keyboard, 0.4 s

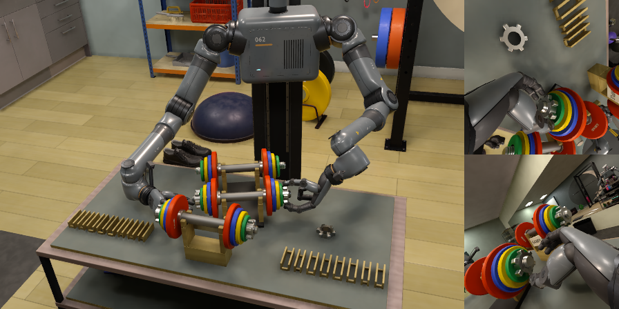R -185 885 1135, 97 23 -10, -4 -26 -97, 56, tips 17 11 123, 27 83 124, 6 84 124, -13 40 66. L 119 873 1157, -97 7 21, -4 -99 16, 57, tips 17 -10 124, 27 -83 124, 6 -83 125, -13 -40 67. Base. Camera 1727, -3 53 85, 100 6 0

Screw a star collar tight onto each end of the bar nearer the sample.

R> d11 r13 w9 k10 q1 L> x1
